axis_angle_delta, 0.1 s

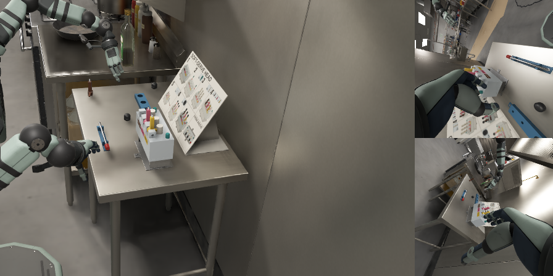R 344 -382 1133, 33 16 -93, 31 91 27, 81, tips 13 -10 103, 18 89 104, 3 90 105, -11 90 102. L 560 235 1082, 34 -5 -94, 15 99 0, 26, tips 13 -12 105, 13 -66 106, 5 -37 62, -8 -34 55. Base. Camera 212 -1439 1954, 35 75 -56, 93 -36 10

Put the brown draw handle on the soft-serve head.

right position: 0.0 0.0 0.0; rotation: -0.91 0.37 -0.18 0.1; thumb: 0.0 0.0 0.0; index: 0.0 0.0 0.0; ring: 0.0 0.0 0.0
left position: -1.3 5.2 -2.2; rotation: 0.25 0.24 -0.94 1.6; gripper: 2.6; thumb: 0.0 0.1 0.0; index: 0.0 0.0 0.0; middle: 0.0 0.0 0.0; ring: 0.0 0.0 -0.1
base: 0.0 0.0 0.0
